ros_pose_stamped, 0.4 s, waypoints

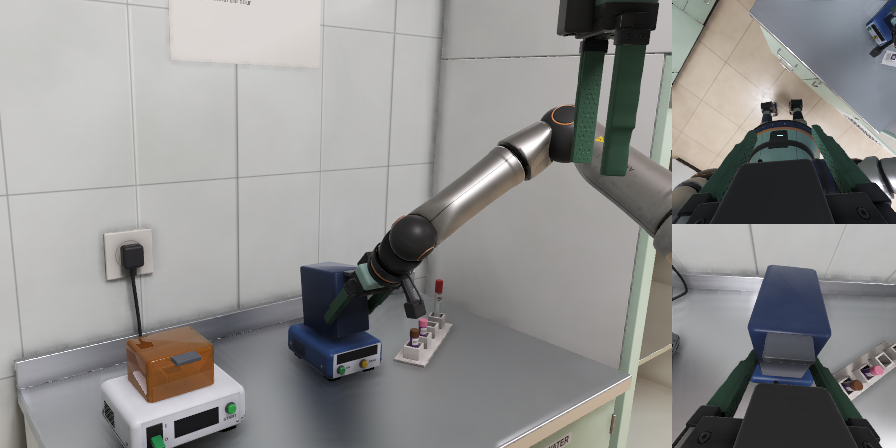R 529 -472 114, 44 -51 -74, -76 -65 0, 70. L 282 -35 445, 0 0 -100, 0 -100 0, 80. Camera 442 495 494, 12 -97 -22, -99 -13 3
right_pose: {position: {x: 0.5292, y: -0.4724, z: 0.1142}, orientation: {x: 0.847, y: -0.391, z: 0.327, w: 0.151}}
right_gripper: {position: 0.0700}
left_pose: {position: {x: 0.2818, y: -0.0351, z: 0.4452}, orientation: {x: -1.000, y: 0.000, z: 0.001, w: 0.000}}
left_gripper: {position: 0.0800}

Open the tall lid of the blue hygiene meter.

right_pose: {position: {x: 0.5655, y: -0.5120, z: 0.1665}, orientation: {x: 0.847, y: -0.389, z: 0.330, w: 0.152}}
right_gripper: {position: 0.0680}
left_pose: {position: {x: 0.2818, y: -0.0349, z: 0.4453}, orientation: {x: -1.000, y: 0.000, z: 0.001, w: 0.000}}
